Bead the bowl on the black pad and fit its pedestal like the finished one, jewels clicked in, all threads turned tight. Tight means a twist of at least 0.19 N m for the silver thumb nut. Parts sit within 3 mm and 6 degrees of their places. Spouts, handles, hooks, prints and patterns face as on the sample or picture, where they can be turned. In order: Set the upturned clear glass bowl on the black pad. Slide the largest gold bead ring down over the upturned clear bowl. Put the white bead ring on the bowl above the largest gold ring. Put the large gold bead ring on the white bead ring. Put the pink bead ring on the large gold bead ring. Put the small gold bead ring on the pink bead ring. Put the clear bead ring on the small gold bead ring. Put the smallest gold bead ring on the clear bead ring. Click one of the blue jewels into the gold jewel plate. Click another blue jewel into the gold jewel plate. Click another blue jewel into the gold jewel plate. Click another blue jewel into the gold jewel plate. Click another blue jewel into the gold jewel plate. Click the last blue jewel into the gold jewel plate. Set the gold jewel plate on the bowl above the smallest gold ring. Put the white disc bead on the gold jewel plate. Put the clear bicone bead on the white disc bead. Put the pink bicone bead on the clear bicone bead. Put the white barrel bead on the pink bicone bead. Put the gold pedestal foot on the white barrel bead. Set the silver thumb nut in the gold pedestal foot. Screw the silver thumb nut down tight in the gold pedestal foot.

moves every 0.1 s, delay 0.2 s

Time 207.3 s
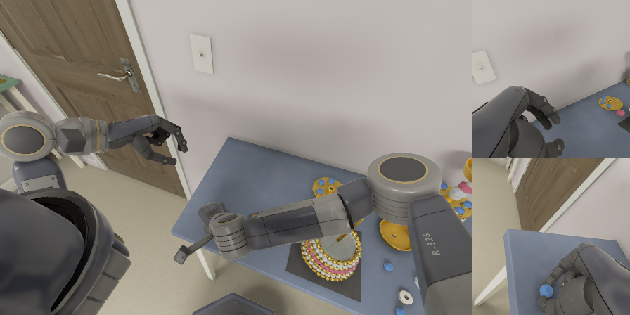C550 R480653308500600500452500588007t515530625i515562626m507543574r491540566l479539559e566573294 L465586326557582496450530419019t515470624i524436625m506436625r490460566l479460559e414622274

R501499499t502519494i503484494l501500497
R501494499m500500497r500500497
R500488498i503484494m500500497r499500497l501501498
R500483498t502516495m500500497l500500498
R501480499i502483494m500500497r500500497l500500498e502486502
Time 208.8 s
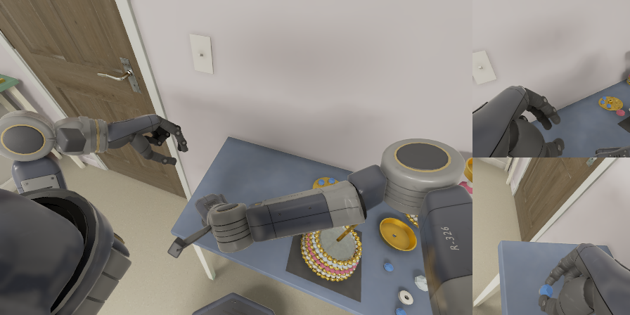C550 R480641308500600500452500588006t515531624i516560625m507545563r490541557l478541551e568566295 L465586326557582496450530419019t515470624i524436625m506436625r490460566l479460559e414622274

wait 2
R513498503500503500500
R527496508500505500500
R539494512500507500500e533490491
R546493514500508500500e537489487
R548493515500509500500e539489484
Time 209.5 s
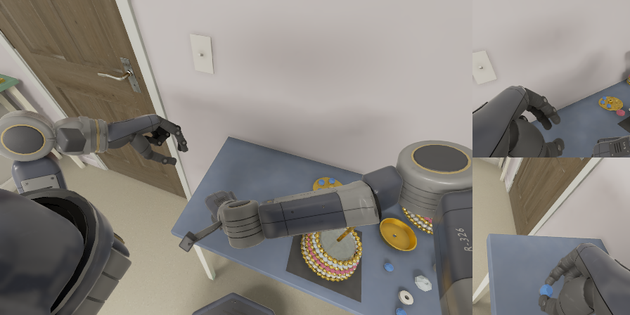C550 R488640311500600500457500590006t515531624i516560625m507545563r490542556l478542551e573566293 L465586326557582496450530419019t515470624i524436625m506436625r490460566l479460559e415622274

R549493515500509500500e538488481
R549493515500509500500e536488478
R548493515500509500500e534488477
R549495515500509499500e530488477
R549496516500509499500e528490476
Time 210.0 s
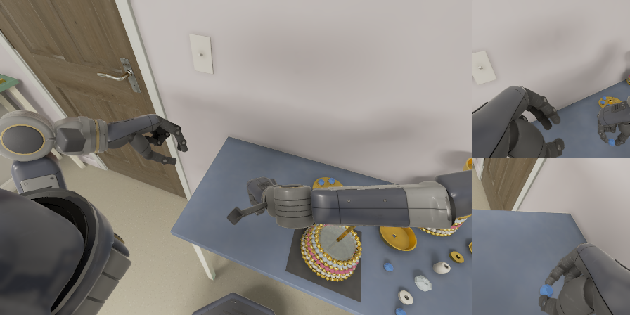C550 R515636320500600500473500596006t515531624i516560625m507545563r490542556l478542551e594559283 L465586326557582496450531419019t515470624i524436625m506436625r490460566l479460559e414622274

R548497516500509500500t503517494r500501500e523491477
R548499516500509500500e520491478
R549502516500509500500e517494479
R549504515501509500500e515497480
R549504515501509500500
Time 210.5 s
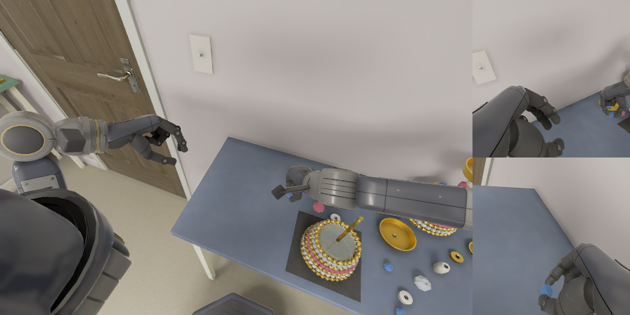C550 R542635329500600500490500600006t516532624i516560625m507545563r490543556l478542551e608554270 L465586326557582496450530419019t515470624i524436625m506436625r490460566l479460559e414622274

R548505516500509500500
R548506516500509499500e508499488
R548506515500509499500e507499489
R547506515500509500500e505500492
R545507514500508500500e503502495
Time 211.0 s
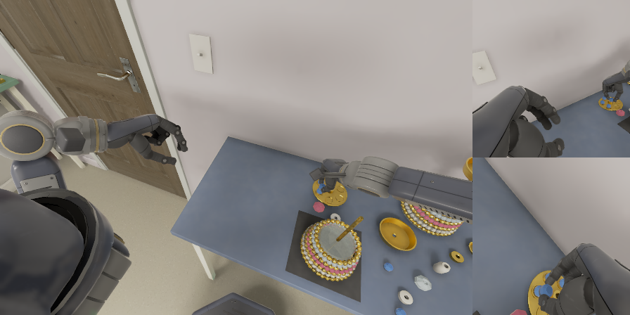C550 R569638338500600500508500600006t516532624i516560625m507545563r490543556l478542551e615552260 L465586326557582496450530419019t515470624i524436625m506436625r490460566l479460559e414622274

R536510511501506500500e501506499
R523514507501504500500e501512500
R511517503e500515502
R503518501500501500500e499515503
R499512499e498509504
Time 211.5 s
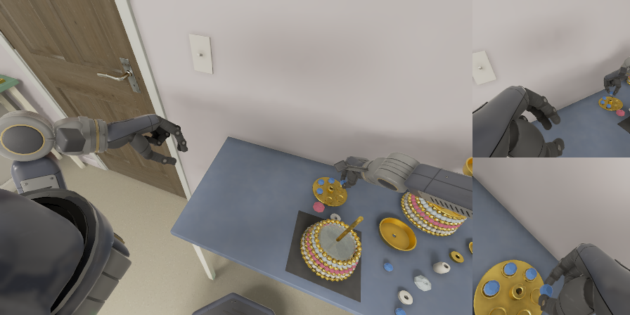C550 R588645345500600500519500598006t516532624i516560625m507545563r490543556l478542551e617555258 L465586326557582496450530419019t515470624i524436625m506436625r490460566l479460559e414622274

hold
hold
R500499499
hold
R500501498
R500502497
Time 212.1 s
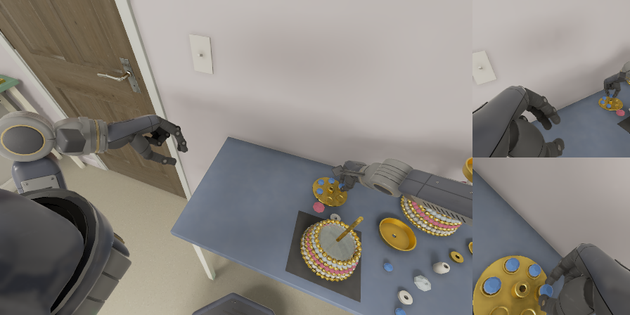C550 R588649345500600500520500598006t516532624i516560625m507545563r490543556l478542551e616559259 L465586326557582496450530419019t515470624i524436625m506436625r490460566l479460559e414622274

R500503498
R500504499t502513496i502488496
R500503499t500504499i500496499
Rt500499500i500501500
Rt500498500i500502500
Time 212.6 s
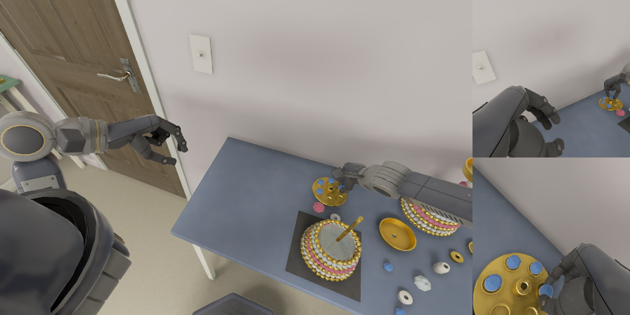C550 R588651344500600500520500598006t516531624i517560625m507545563r490543556l478542551e616560258 L465586326557582496450530419019t515470624i524436625m506436625r490460566l479460559e414622274

Rt500497500i500503500
Rt500496500i500504500
Rt500495500i499506500m500499505r500499502l500498503
Rt500497500m500500506r500498506l500499503
Rm500500506r500499504l501498506
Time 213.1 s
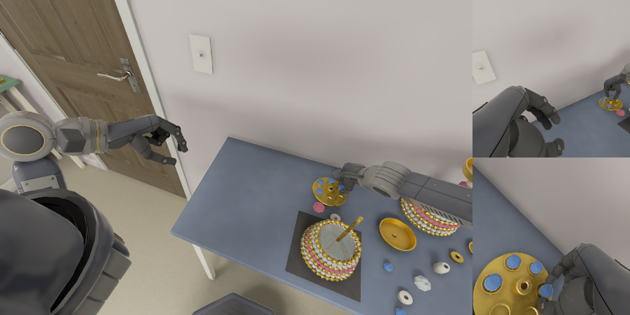C550 R589651344500600500520500598012t516528624i516564626m507545563r490543556l478542551e616560258 L465586326557582496450530419019t515470624i524436625m506436625r490460566l479460559e414622274

Rm499500506l501499503
R500498499m499499504r500500502l501498503
R500491499m500499503l501499503
R500485499m500500502r500500502
R499489499r500500502
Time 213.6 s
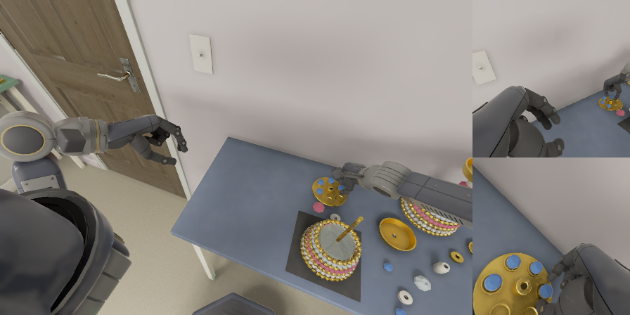C550 R589651344500600500520500598017t515525624i515569626m506543572r490541562l479539557e616560258 L465586326557582496450530419019t515470624i524436625m506436625r490460566l479460559e414622274

Rr500500502l500500501
R500499499r500500502l500500501
hold
R500499501r500499501
R502499509r500499501
R503499515
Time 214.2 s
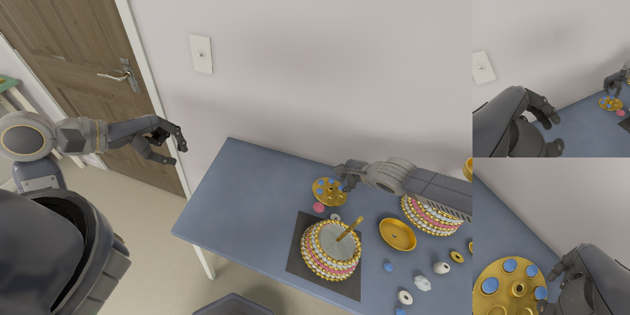C550 R589647344500600500520500598017t515525624i515569626m506543574r490541565l479539559e617558258 L465586326557582496450530419019t515470624i524436625m506436625r490460566l479460559e414622274

R502502511
R501505503e497503505
R500507499e498502503
R500509498
R501512498t499500501
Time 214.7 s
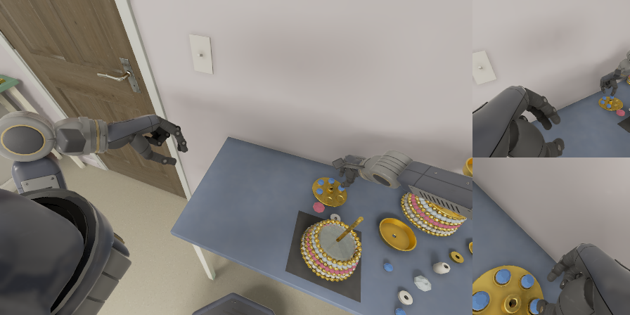C550 R590648350500600500520500598017t516524624i515569626m506543574r490540566l479539559e615559261 L465586326557582496450530419019t515470624i524436625m506436625r490460566l479460559e414622274

R501515498
R501517498
R502519498
Rt501501501
hold
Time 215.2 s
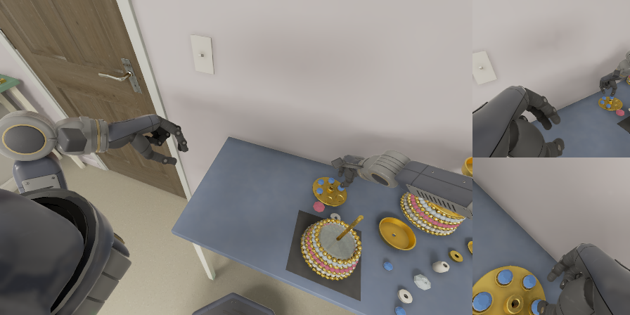C549 R590648351499600500520500598018t514524624i515569626m506543574r490540566l479539559e615559263 L465586326557582496450531419019t515470624i524436625m506436625r490460566l479460559e415622275

R503513497t502501501
R503506497
R503500498t502500501
R502496497
R499495488e505495492
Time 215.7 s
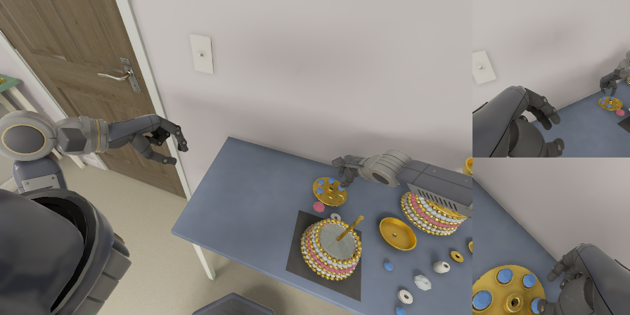C550 R589648350499600498520502598016t515525625i515569626m506543574r490540566l479539559e615558262 L465586326557582496450530419019t515470624i524436625m506436625r490460566l479460559e414622274

R496496480e506496490
R497498485e504498493
Rt499499500
Rt499500499
hold
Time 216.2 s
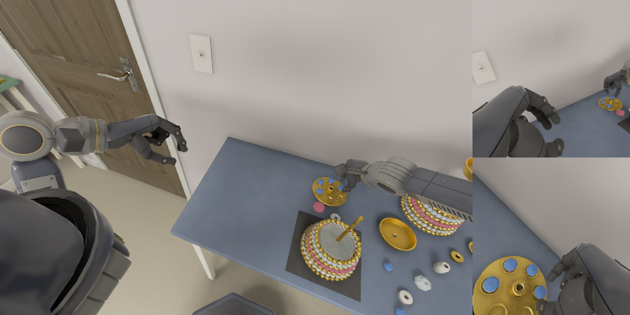C550 R589646344500600500520500598016t516525625i515569626m506543574r490540566l479539559e617557258 L465586326557582496450531419019t515470624i524436625m506436625r490460566l479460559e414622274

hold
hold
R499500498
hold
hold
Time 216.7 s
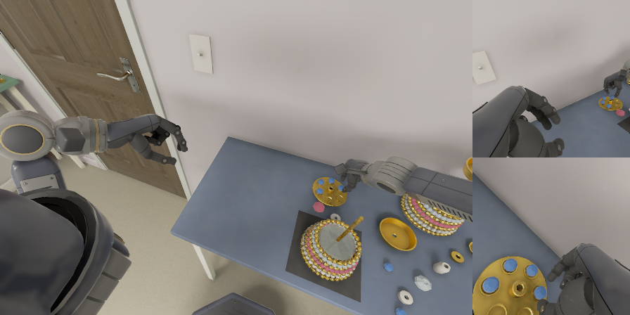C550 R588647344500600500520500598016t515525624i515569626m506543574r490540566l479539559e617556258 L465586326557582496450530419019t515470624i524436625m506436625r490460566l479460559e414622274

hold
R500504499
R500508498
R500510499
R501509499
R500505499
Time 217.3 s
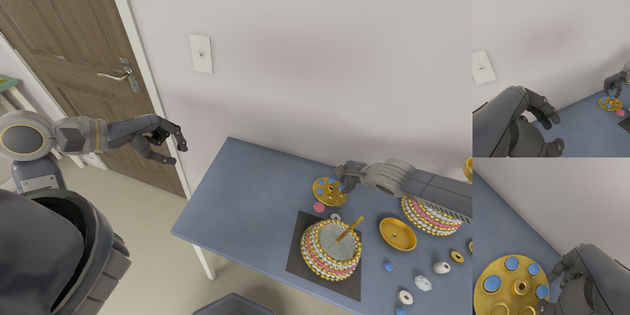C550 R588649344500600500520500598016t515525624i515569626m506543574r490540566l479539559e617558258 L465586326557582496450530419019t515470624i524436625m506436625r490460566l479460559e414622274

hold
R500500499t500503500i500495500
Rt500504500
Ri500494500
Rt500504500i499499499
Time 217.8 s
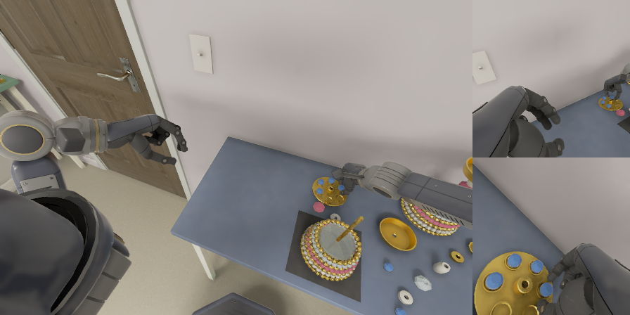C550 R588651344500600500520500598016t515525624i515568626m506543574r490540566l479539559e617560258 L465586326557582496450530419019t515470624i524436625m506436625r490460566l479460559e414622274

Rt500504500
Ri500501500
Rt500504500
Rt500504500i500501500
Rt500499500i500499500
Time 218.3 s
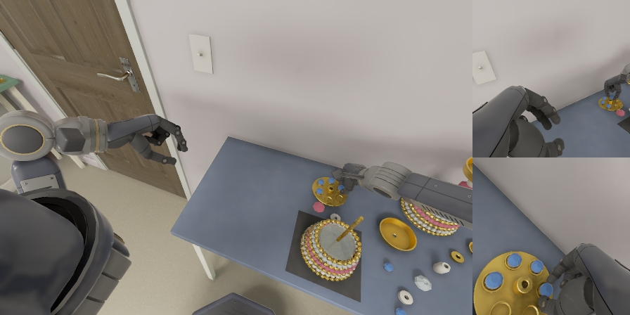C550 R588651344500600500520500598008t515531624i515565625m506544574r490540566l479539559e617560258 L465586326557582496450530419019t515470624i524436625m506436625r490460566l479460559e414622274

Rt501504498i501493498m500500499r500500499
Rt501510497i502487497m500500497r500500497l500500498
Rt501515495i502485495l501500497
Rm500500497r500500497
R499496499m500500497r500500497l501501497
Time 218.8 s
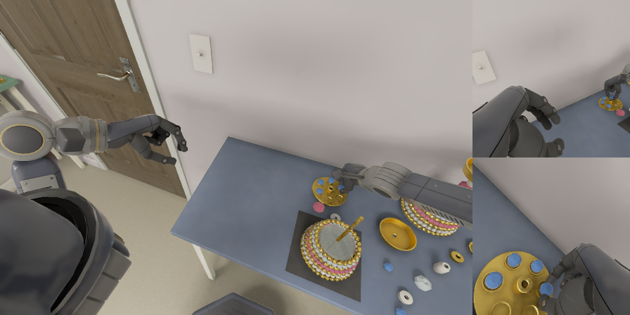C550 R588651344500600500520500598006t515532624i516563625m506544573r490540565l479539559e617560258 L465586326557582496450530419019t515470624i524436625m506436625r490460566l479460559e414622274

R500494499t501512497i501489497m500500497
R500495499t501507498i501494498m500500497r500500497l500500498
Rt501506499i501496499m500500497r500501497l500500498
Ri501495499m500500497
Rt501508498i501493498m500500497r500501498l500501498
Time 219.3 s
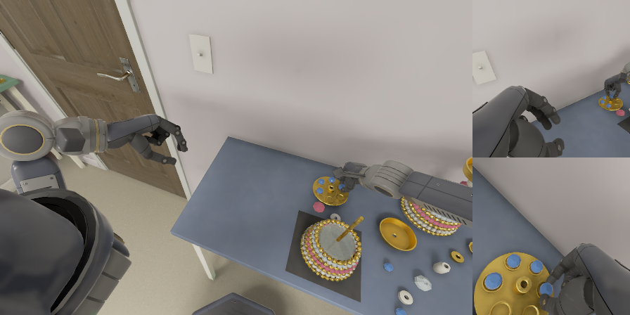C550 R589650344500600500520500598005t515533624i515563625m506544568r490540560l479540555e617559258 L465586326557582496450530419019t515470624i524436625m506436625r490460566l479460559e414622274

Rt501510497i501490497m500500497r500501498
R500502499t501511496i501488496m500501498
R500505499t501509497i501491497
Rt500503499i500497499m500500501r500500501
Rt500499500i500501500
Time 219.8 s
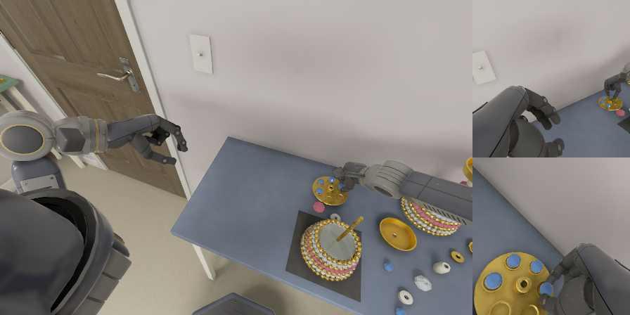C550 R588650344500600500520500598005t515533624i515563625m506544564r490541557l479540552e617560258 L465586326557582496450530419019t515470624i524436625m506436625r490460566l479460559e414622274

Rt500498500i500503500
Rt500497500i500504500
Rt500496500i500504500
Rt500494500m500501503r500500502l500499504
Rm500500506r500500504l500499503
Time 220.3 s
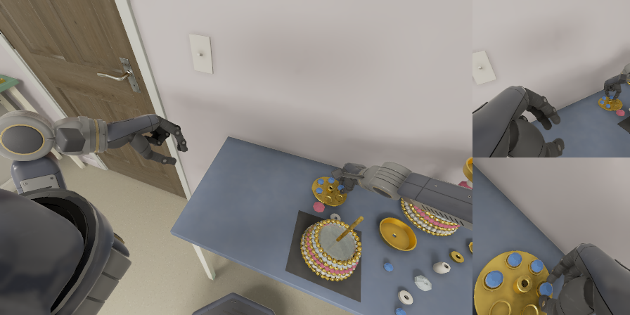C550 R588651344500600500520500598009t515531624i515566625m506544565r490541558l479540552e617561258 L465586326557582496450530419019t515470624i524436625m506436625r490460566l479460559e414622274

R500498499m500500506r500499503
R500488499m500500503r500500502l500500502e499489501
R500477497m500500502r500500502e500481499
R502474487500503500500m500500502e505481489
R504476475500506500500r500500502l501500502e509483480
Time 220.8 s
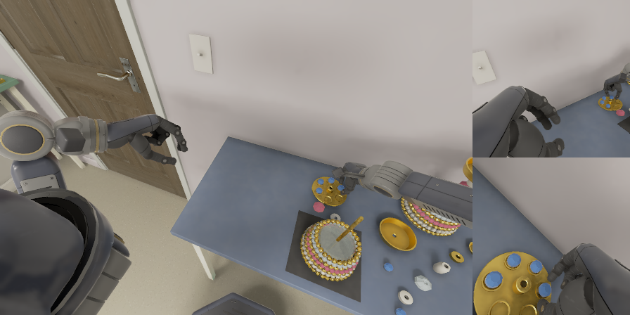C550 R588649344500600500520500598016t515525624i515569625m507544570r490541562l478539556e617558258 L465586326557582496450530419019t515470624i524436625m506436625r490460566l479460559e414622274

R507480464500508500500m500500502r500500502e512485471
R509485455500510500500e512488466
R510486452500511500500m500500502r500500502l500500502e510489464
R509486452500511500500r500499501e509489461
R509489452500511500500l500500501e506491462
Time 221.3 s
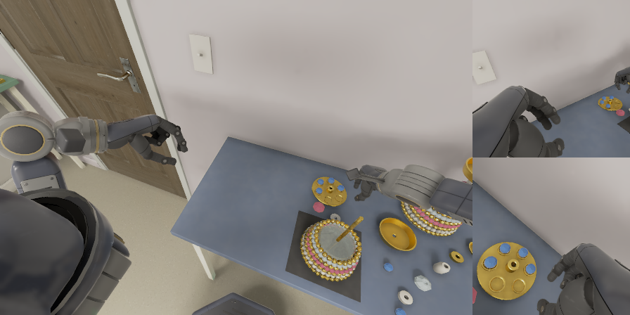C550 R591637329500600500532500595016t515525624i515569625m507544573r490541565l479539558e622549245 L465586326557582496450530419019t515470624i524436625m506436625r490460566l479460559e414622274

R509494452499511500500
R510502452499511500500
R509510452499512500500e502508464
R508517456500512500500e501515467
R507522461500510500500
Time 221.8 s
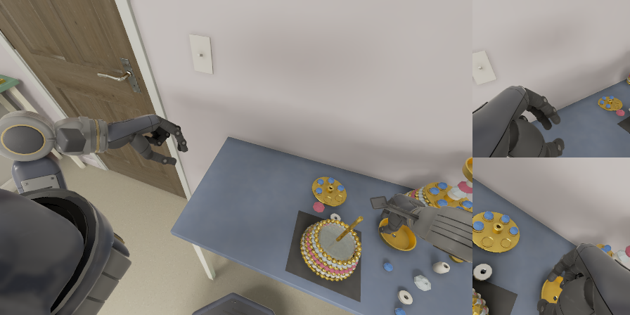C550 R597633303500600500551500586016t515525624i515569625m507544574r490540566l479539560e625547222 L465586326557582496450530419019t515470624i524436625m506436625r490460566l479460559e414622274

R506521470499508500500
R504516479499506500500
R502508489
hold
R499500499500500500500
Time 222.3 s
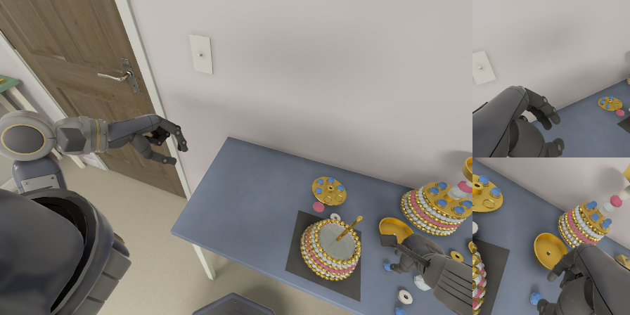C550 R600643284500600500566500575016t515525624i515569625m507544574r490540566l479539560e625556207 L465586326557582496450530419019t515470624i524436625m506436625r490460566l479460559e414622274

hold
hold
R500508500
R500517500
R500519500e501514504
R500516499
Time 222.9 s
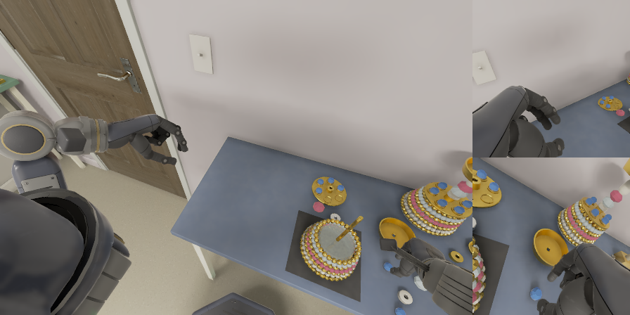C550 R601646283500600500566500575016t515525624i515569625m507544574r490540566l479539560e625558206 L465586326557582496450530419019t515470624i524436625m506436625r490460566l479460559e414622274

R499509499
hold
hold
Rt500503500i500497500
Rt500504500i500496500
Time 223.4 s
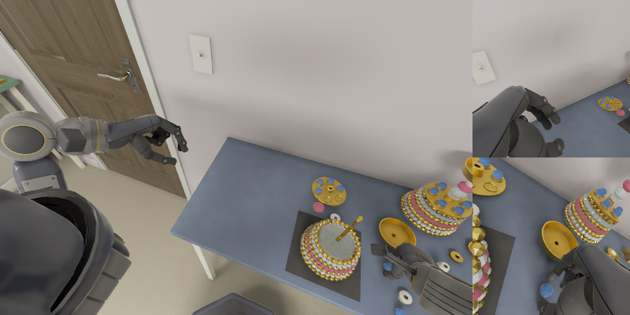C550 R600653283500600500566500575016t515525624i515569625m507544574r490540566l479539560e625564207 L465586326557582496450530419019t515470624i524436625m506436625r490460566l479460559e414622274

hold
Rt500503500i500496500
Rt500503500i500496500
Ri500496500
Rt500503500i500496500
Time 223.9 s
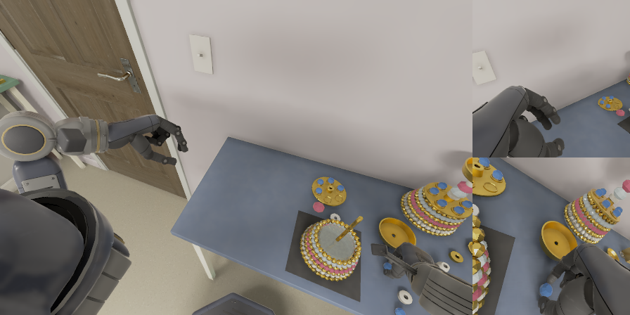C550 R600653283500600500566500575010t515529624i515564625m507544574r490540566l479539560e625564207 L465586326557582496450530419019t515470624i524436625m506436625r490460566l479460559e414622274

Rt500501500i500498500
Rt501508498i501492498m500500498r500500499l500500498
Rt501514496i502486495m500500497r500500497
R500499499t502516495i503485494m500500497l501500497
R500494499t502517495i503484494m500500497r500500497
R499488500m500500497r500500497l501501497
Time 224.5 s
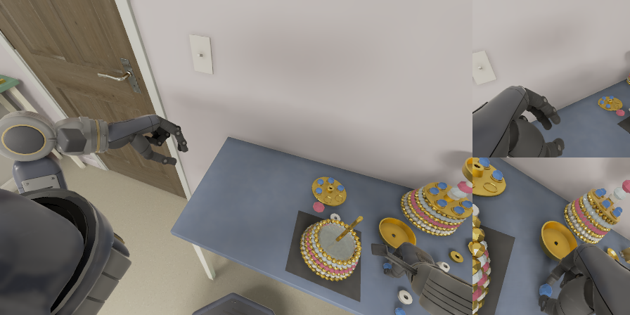C550 R600653283500600500566500575006t515531624i515561625m507544573r491540564l479539558e625564207 L465586326557582496450530419019t515470624i524436625m506436625r490460566l479460559e414622274

R499483500m500500497
R499480499m500500497r500500497l500500498
R500481499m500500497r499500497l500500498e500481498
R500484499e499483501
R499491499m500500497r500501498l500501498
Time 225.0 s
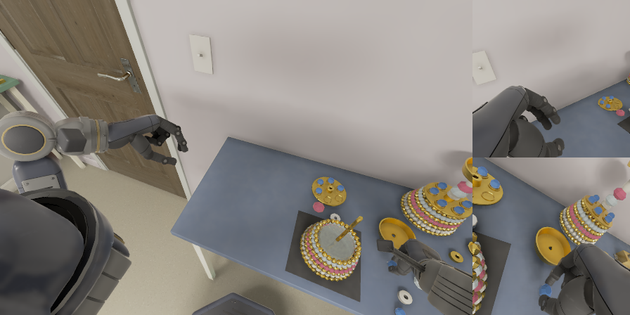C550 R600646283500600500566500575006t515531624i516560625m507544568r491540560l479540555e625559206 L465586326557582496450530419019t515470624i524436625m506436625r490460566l479460559e414622274

hold
Ri502486495m500500497r500501499l500501498
hold
Rm500501499r499501499l500501499
hold
R500499500
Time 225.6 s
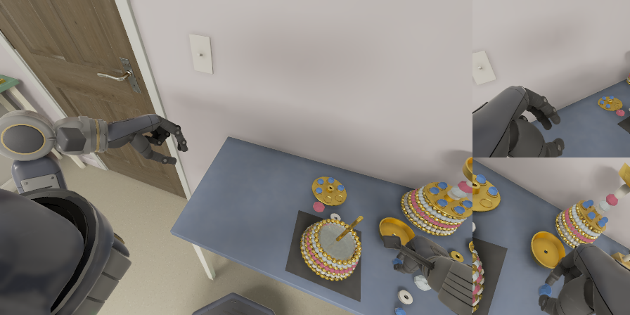C550 R600641283500600500566500575006t515532624i516560625m507545563r490541557l478542551e624554206 L465586326557582496450530419019t515470624i524436625m506436625r490460566l479460559e414622274

Rr500502499
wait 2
R499487501500504500500
R497475505500509500500
R495474515500513500500e503493528
R491480526500516500500e505500547
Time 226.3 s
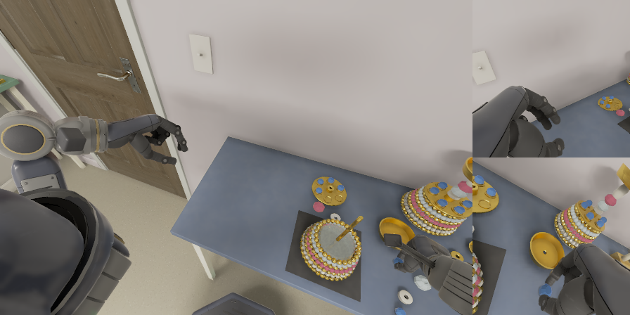C550 R600639284500600500568500573006t515532624i516560625m507545563r490543556l478542551e624552207 L465586326557582496450530419019t515470624i524436625m506436625r490460566l479460559e414622274

R489491536500517500500
R487502543500516500500
R485509545500515500500t503517494
R484511544500514499500e484520562
R485512544500514499500e478517558
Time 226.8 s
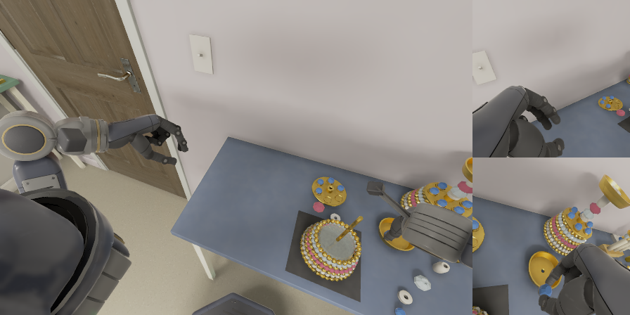C550 R596632300500600500586500550006t515532624i516560625m507545563r490543556l478542551e625556233 L465586326557582496450530419019t515470624i524436625m506436625r490460566l479460559e414622274

R485512545500514500500e475518551
R486512544500513500500e472516546
R487512541501513500500e470514541
R490514531501510500500
R494517519501506500500
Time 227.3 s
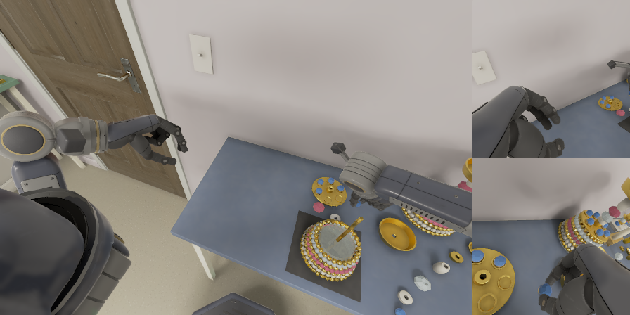C550 R588638325500600499597500525006t516532624i516561625m507545563r490543556l478542551e613567263 L465586326557582496450530419019t515470624i524436625m506436625r490460566l479460559e414622274

R498519508
R501518501
R501512499
hold
hold
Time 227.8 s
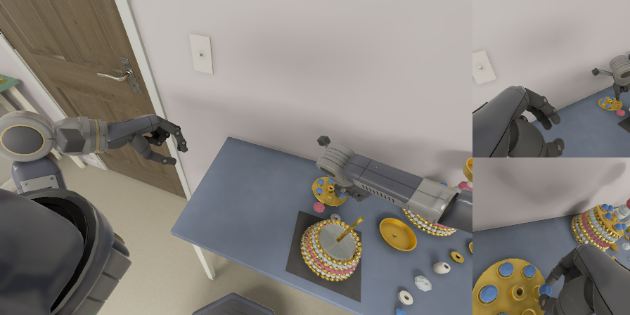C550 R585648335500600500599500515006t516532624i516561625m507545563r490543556l478542551e604574272 L465586325557582496450530419019t515470624i524436625m506436625r490460566l479460559e414622274

hold
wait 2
R501499498
hold
hold
R500499499
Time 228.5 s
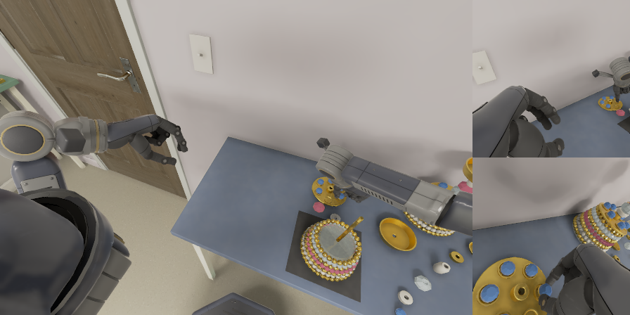C550 R585649335500600500599500515006t516532624i516561625m507545563r490543556l478542551e604575272 L465586326557582496450530419019t515470624i524436625m506436625r490460566l479460559e414622274

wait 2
R500501499
R499502499
R499504499
R500505499t502513496i501489496
Rt500504499i500496499
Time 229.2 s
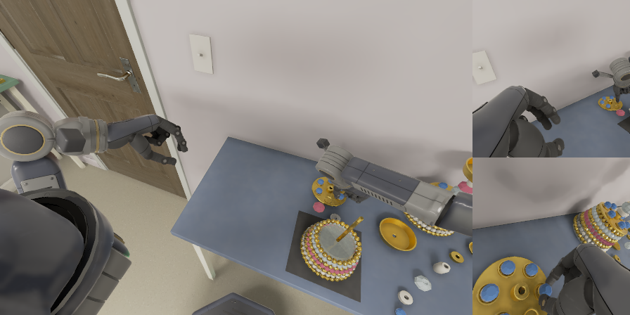C550 R585650335500600500599500515006t516532624i516561625m507545563r490543556l478542551e604575272 L465586326557582496450530419019t515470624i524436625m506436625r490460566l479460559e414622274

Rt500499500i500501500
Rt500498500i501502500
Rt500497500i500503500
Rt500496500i500503500
R500500499t500495500i500505500m500499505r500498504l500498504
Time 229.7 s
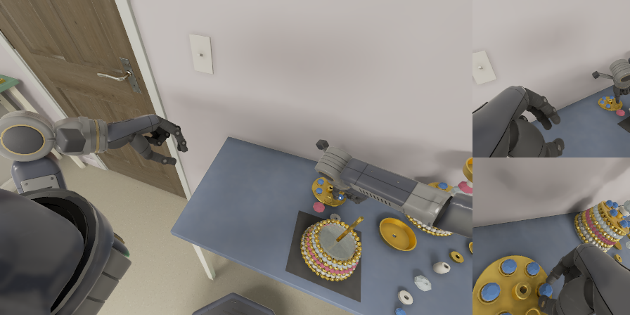C550 R585651335500600500599500515009t515530624i516563625m507545563r490543556l478542551e604576272 L465586326557582496450530419019t515470624i524436625m506436625r490460566l479460559e414622274

Ri500504500m500499506l500499503
Rm499500506r500498507l501498506
Ri499501500m499500506r500500504l500500503
R500498499m500499505r500500504l500500503
R500491499m500499504r500500502l500500502e500494502
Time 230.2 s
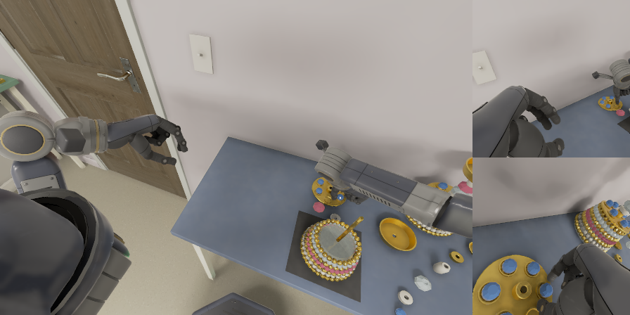C550 R585651335500600500599500515016t515525624i516569625m506544569r490541562l478540556e604576272 L465586326557582496450530419019t515470624i524436625m506436625r490460566l479460559e414622274

R500485499r500500502e501490502
R501489499r500500502
R501496499l501500501
Rr500499501
hold
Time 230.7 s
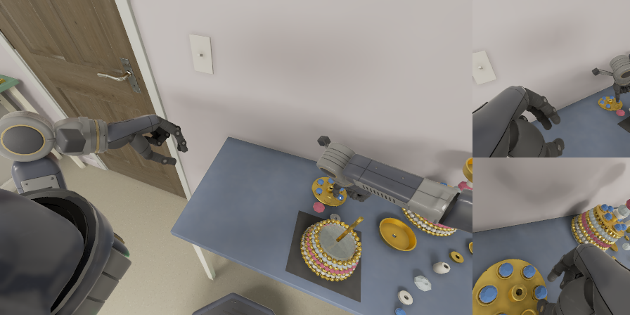C550 R585647335500600500599500515016t515525624i515569625m506543574r490541565l478540558e605573272 L465586326557582496450530419019t515470624i524436625m506436625r490460566l479460559e414622274

R502499499l500499501
R510499501
R517499502
R513501501
R505505500
R501507499
